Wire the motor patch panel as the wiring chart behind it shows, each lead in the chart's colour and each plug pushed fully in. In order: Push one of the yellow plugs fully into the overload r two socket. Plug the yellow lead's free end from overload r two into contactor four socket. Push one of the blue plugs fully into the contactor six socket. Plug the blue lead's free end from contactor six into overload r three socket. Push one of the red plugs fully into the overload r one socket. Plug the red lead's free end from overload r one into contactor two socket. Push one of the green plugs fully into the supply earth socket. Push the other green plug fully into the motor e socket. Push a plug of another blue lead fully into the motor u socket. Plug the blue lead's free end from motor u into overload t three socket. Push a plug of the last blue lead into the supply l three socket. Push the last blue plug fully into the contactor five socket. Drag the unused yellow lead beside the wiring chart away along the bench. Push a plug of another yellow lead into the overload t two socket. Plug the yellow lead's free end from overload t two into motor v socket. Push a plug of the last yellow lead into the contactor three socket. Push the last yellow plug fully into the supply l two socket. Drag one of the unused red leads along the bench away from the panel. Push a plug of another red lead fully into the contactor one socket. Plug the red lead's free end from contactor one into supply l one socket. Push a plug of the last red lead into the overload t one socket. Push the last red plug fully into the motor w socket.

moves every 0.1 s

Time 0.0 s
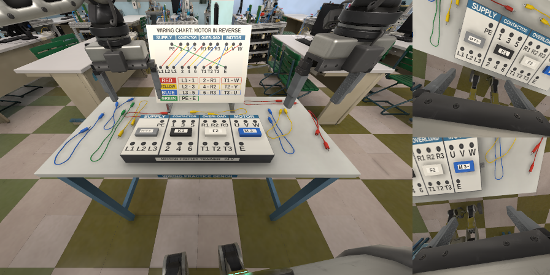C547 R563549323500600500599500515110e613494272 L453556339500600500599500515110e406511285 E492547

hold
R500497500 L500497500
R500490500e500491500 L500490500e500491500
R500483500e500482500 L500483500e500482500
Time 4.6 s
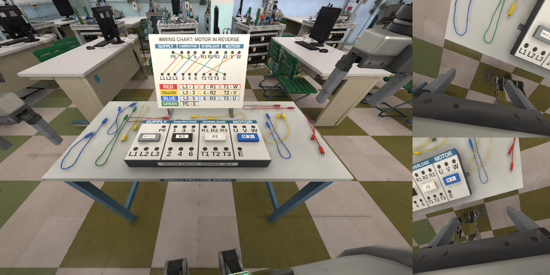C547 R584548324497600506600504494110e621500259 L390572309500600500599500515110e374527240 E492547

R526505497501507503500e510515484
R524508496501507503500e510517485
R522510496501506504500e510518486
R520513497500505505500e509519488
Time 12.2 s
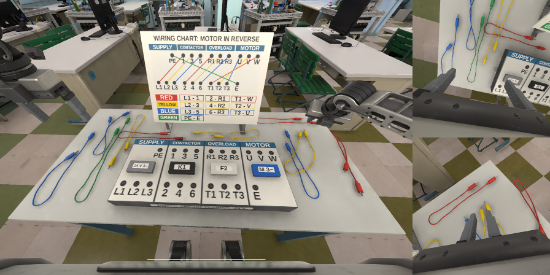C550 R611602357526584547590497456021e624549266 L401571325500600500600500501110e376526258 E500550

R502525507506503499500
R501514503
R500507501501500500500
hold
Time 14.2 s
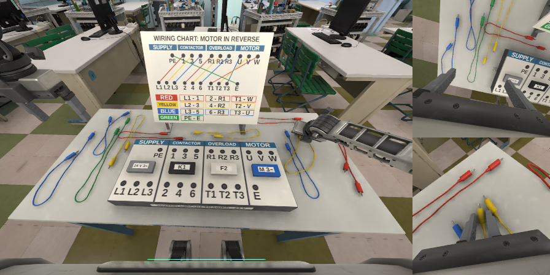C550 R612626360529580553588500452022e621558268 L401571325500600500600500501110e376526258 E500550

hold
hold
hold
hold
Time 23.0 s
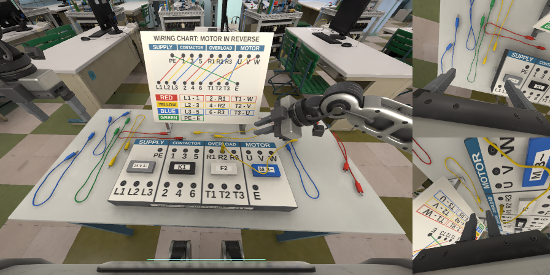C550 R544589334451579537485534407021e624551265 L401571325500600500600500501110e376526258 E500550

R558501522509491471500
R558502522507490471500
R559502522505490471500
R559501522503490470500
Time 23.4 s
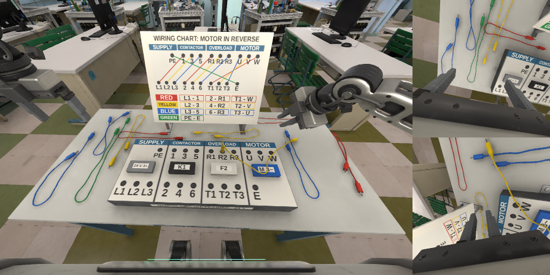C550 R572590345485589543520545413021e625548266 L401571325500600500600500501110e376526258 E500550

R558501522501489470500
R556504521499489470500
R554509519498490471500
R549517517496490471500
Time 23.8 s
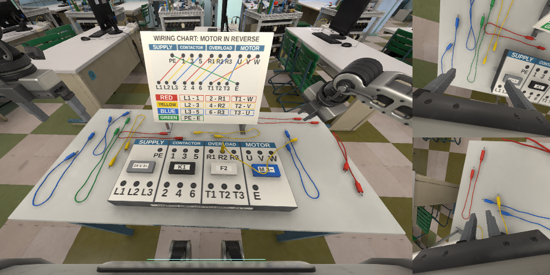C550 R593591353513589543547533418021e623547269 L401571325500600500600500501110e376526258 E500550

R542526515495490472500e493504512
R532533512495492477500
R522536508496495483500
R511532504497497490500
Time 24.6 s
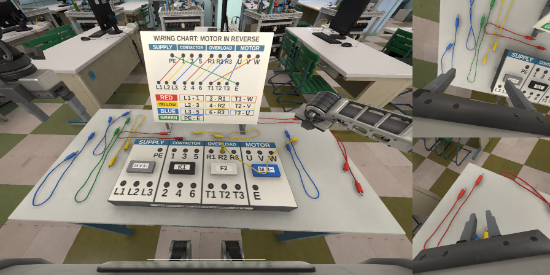C550 R612611359545580540566500425021e619552274 L401571325500600500600500501110e376526258 E500550

hold
hold
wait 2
R500496500
R499490500
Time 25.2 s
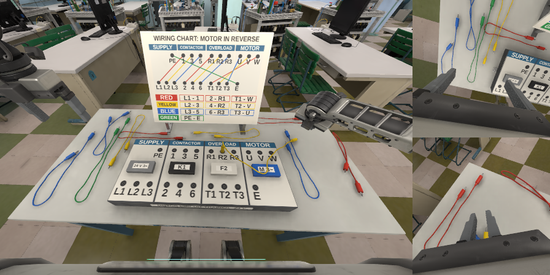C550 R612610359545580540566501425021e619552274 L401571325500600500600500501110e376526258 E500550

R498479499500502501500
R496470497499504502500
R491465493498506503500
R486467490497509503500
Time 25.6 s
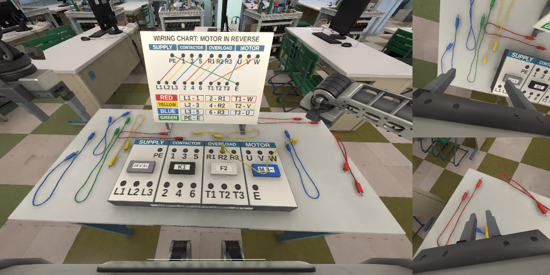C550 R609597357545582536561501421021e620549275 L401571325500600500600500501110e376526258 E500550

R482485488497511504500
R481507488497511504500
R484527490497510504500
R489537492497508503500
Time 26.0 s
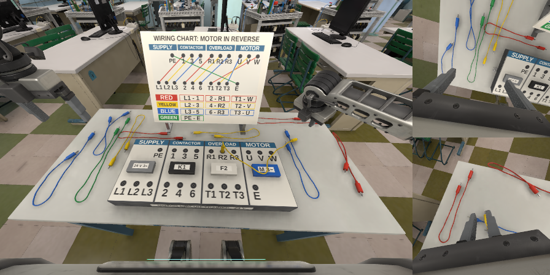C550 R602601353544586525548501412021e617550278 L401571325500600500600500501110e376526258 E500550

R494534495498505502500
R497525498
R499514500
R500507500
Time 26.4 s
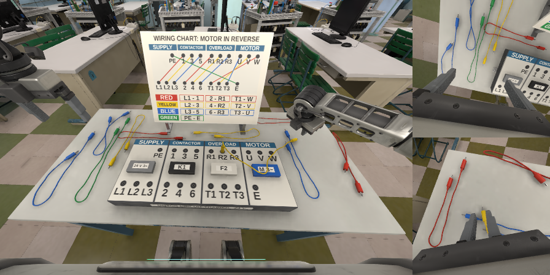C550 R601611352544587523545500411021e615554279 L401571325500600500600500501110e376526258 E500550

R500503500
hold
hold
hold
R500499500
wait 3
R500505500499500502500
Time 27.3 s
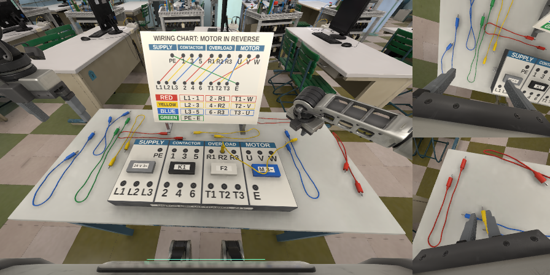C550 R601611352544587523545500411021e615554279 L401571325500600500600500501110e376526258 E500550

R500511500498500505500
R500519500496500508500
R501524499495500510500
R501524499496499508500
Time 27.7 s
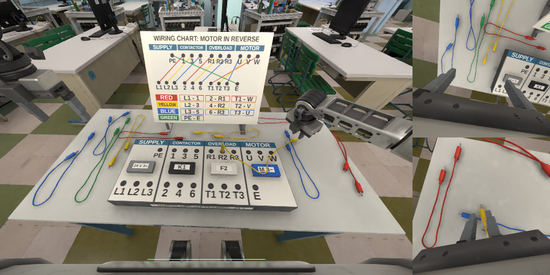C550 R601618352535592518545500411021e615556279 L401571325500600500600500501110e376526258 E500550

R500520500497499505500
R499513500
R500507500
hold
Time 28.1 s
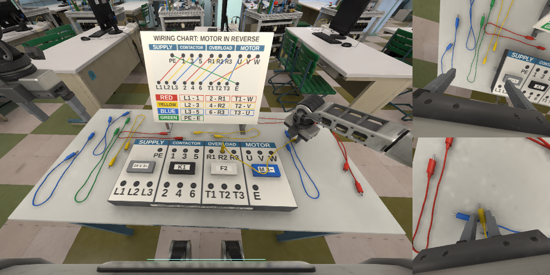C550 R601624352531594516546500411021e614558279 L401571325500600500600500501110e376526258 E500550

hold
R500500500500500500491
hold
hold
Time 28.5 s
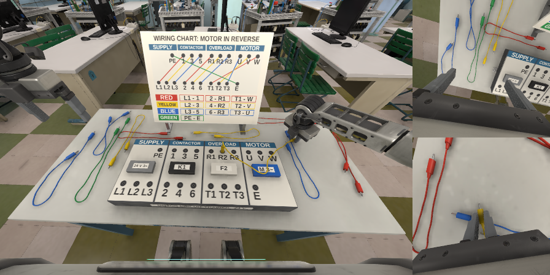C550 R601625351531594516546500411013e614558279 L401571325500600500600500501110e376526258 E500550

R500500500500500500497
hold
R501498500501500499500
R501497499501500498496
R502497496503500495509
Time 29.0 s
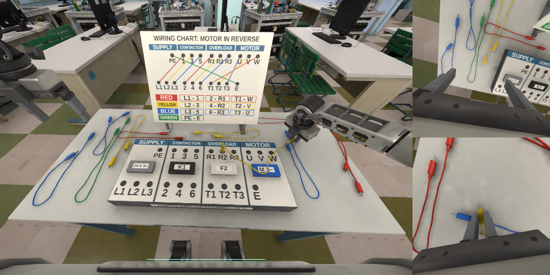C550 R601624351532593517546500411013e614558279 L401571325500600500600500501110e376526258 E500550

R502499494504500492500
R503504494505500490500
R502507495504500491500
R501507497
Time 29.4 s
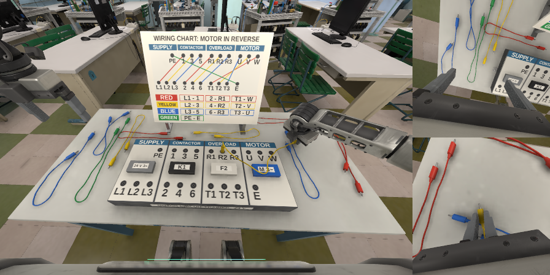C550 R602625349543587523546500411013e615559277 L401571325500600500600500501110e376526258 E500550

R500505499501500499500
R500506499
R500507499
R500507499499500500500
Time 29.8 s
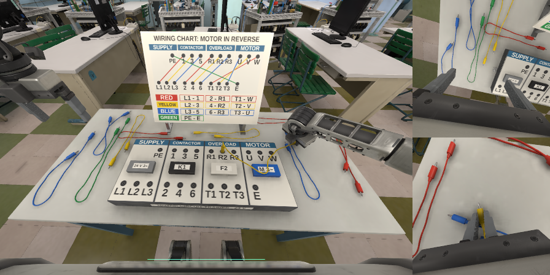C550 R602626349544586524546501411014e615559277 L401571325500600500600500501110e376526258 E500550

R501504500
hold
R501504500500500501490
hold
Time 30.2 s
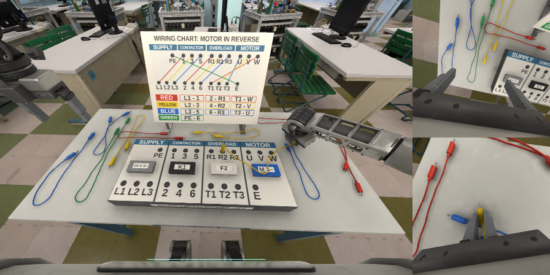C550 R602626349545586524546500411013e614559277 L401571325500600500600500501110e376526258 E500550

hold
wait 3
R501501500
R500497500
R498488499499500501500
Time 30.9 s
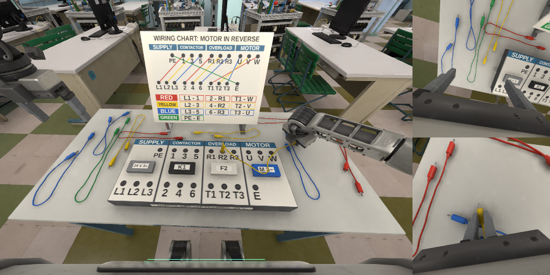C550 R602626348544587523546501411012e615559277 L401571325500600500600500501110e376526258 E500550

R494478498499500503500
R488468496498501506500
R483463493497501509500
R476458490496501513500
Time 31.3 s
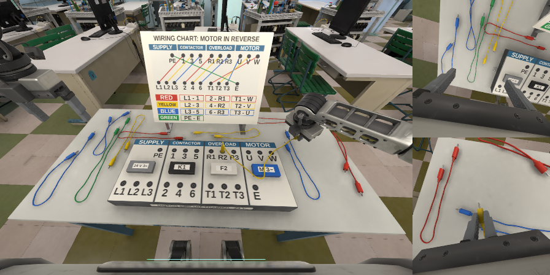C550 R597614347537590521545502411012e617555276 L401571325500600500600500501110e376526258 E500550

R470457487496501515500
R465459485495501516500
R461464483494501517500
R457472482494502518500
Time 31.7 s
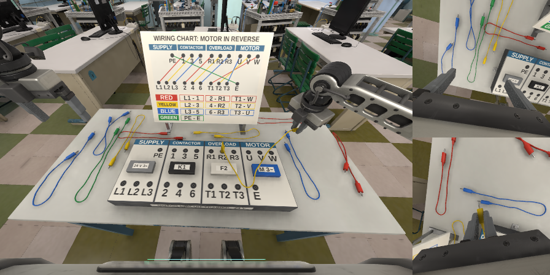C550 R583596340516598514543506410012e619550276 L401571325500600500600500501110e376526258 E500550

R453480480494502518500
R448489478494501518500
R445495476494501518500
R443498476493502517500
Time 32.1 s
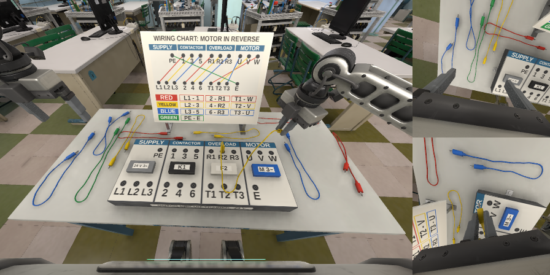C550 R562591331490599505539509408012e617551278 L401571325500600500600500501110e376526258 E500550

R443499476493502517500
R443499476493501518500
R443499475493501518500
R443499475493501517500
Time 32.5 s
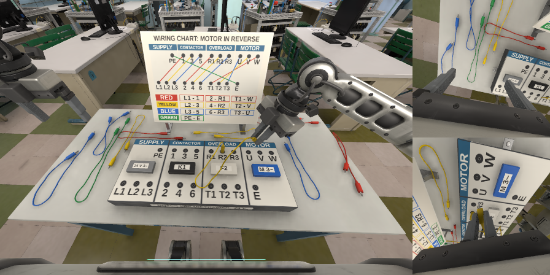C550 R538590320466594496535508407012e612557281 L401571325500600500600500501110e376526258 E500550

R444498475493501517500
R444498476493501517500
R444497475493502517500
R444497475493501517500
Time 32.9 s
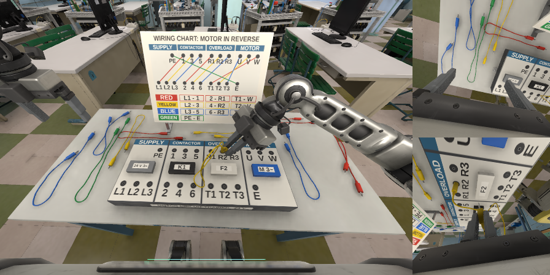C550 R513589309444582487531506405012e605566284 L401571325500600500600500501110e376526258 E500550

R445498476492501517500
R448502477492501517500
R452507479493501516500
R459515482493500514500
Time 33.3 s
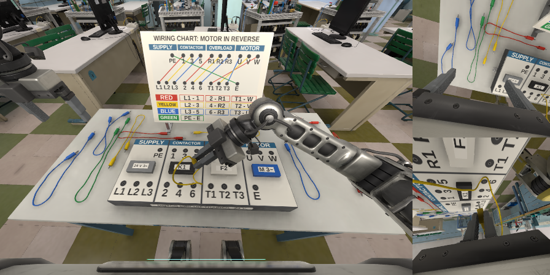C550 R491590299426564479529502404012e595577284 L401571325500600500600500501110e376526258 E500550

R467522486494500512500
R478526490496500509500
R487527494498501506500
R494523498499500503500
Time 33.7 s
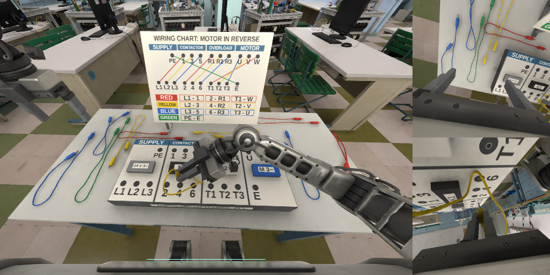C550 R481600295418552476528500404012e590586278 L401571325500600500600500501110e376526258 E500550

R498517499499500501500
R500510500
R500506500
hold
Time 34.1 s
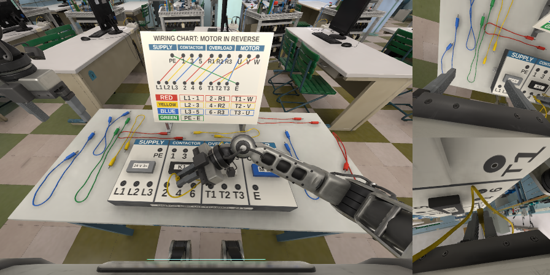C550 R480605294417551475528499404012e589588276 L401571325500600500600500501110e376526258 E500550

R500500500
hold
hold
hold
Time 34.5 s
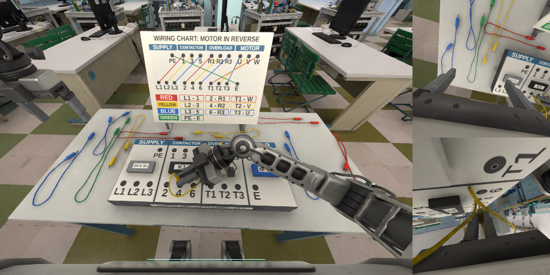C550 R480605294417551475528499404012e589588276 L401571325500600500600500501110e376526258 E500550

hold
hold
hold
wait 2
R500501500501500499500
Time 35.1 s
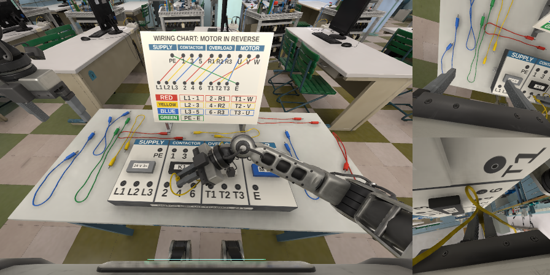C550 R480605294417551475528499404012e589588276 L401571325500600500600500501110e376526258 E500550

hold
R500502500501500499500
R500503500
R500504500
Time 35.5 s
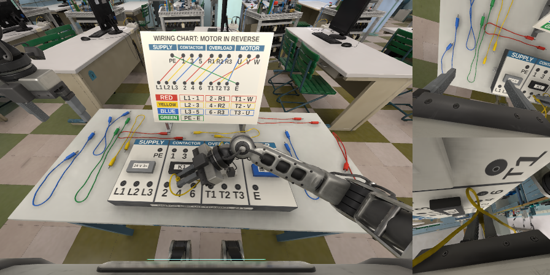C550 R480607295418552476528500404012e589588276 L401571325500600500600500501110e376526258 E500550

R500504499
R500504499
R500504500
R500504501
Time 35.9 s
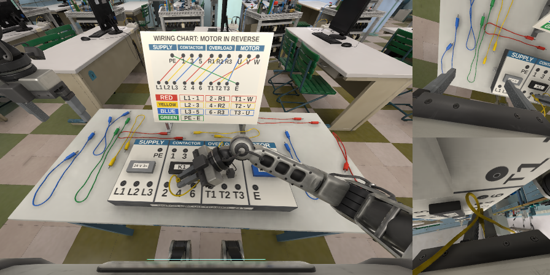C550 R480608294418552476528500404012e589588276 L401571325500600500600500501110e376526258 E500550

R500504500
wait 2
R500503500
R500505500
R500507500
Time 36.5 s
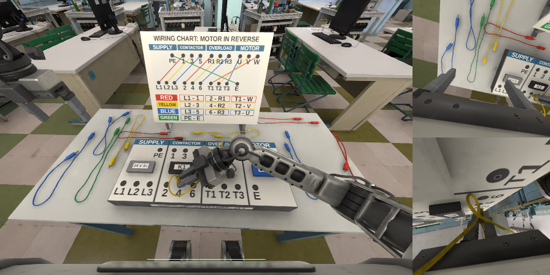C550 R480608294418551476529501404012e589588275 L401571325500600500600500501110e376526258 E500550

R500508500
R500508500
R500509500
R500510500
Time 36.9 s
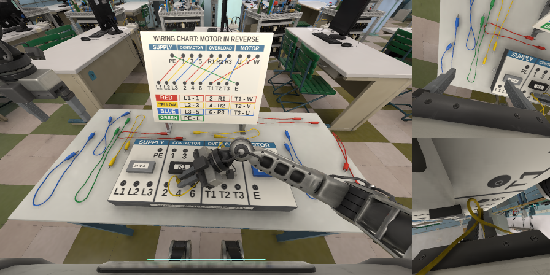C550 R480609294417551476529501404012e589589275 L401571325500600500600500501110e376526258 E500550

R500512500
R500514500
R500515500
R499516500
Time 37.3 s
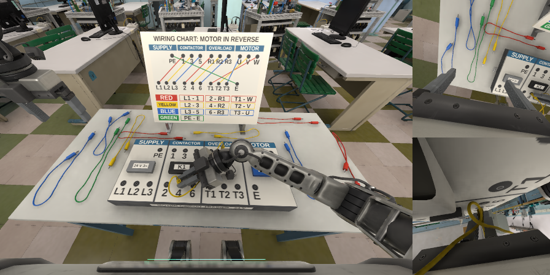C550 R480610295417550476529501404012e589589274 L401571325500600500600500501110e376526258 E500550

R499516500
R499517500
R500519500
R500521500
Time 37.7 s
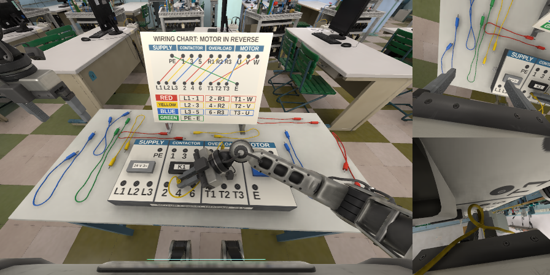C550 R480611295416549475529501404012e589589274 L401571325500600500600500501110e376526258 E500550

R500523500
R500525500
R500526500
R499501501500500500500
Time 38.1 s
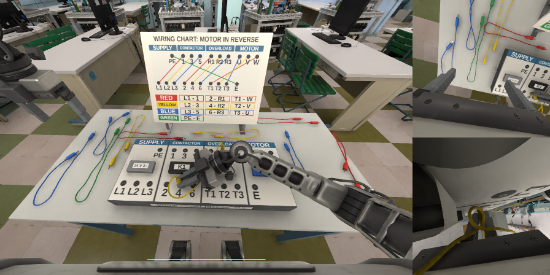C550 R480611295415547475529501404013e588590274 L401571325500600500600500501110e376526258 E500550

hold
hold
hold
hold
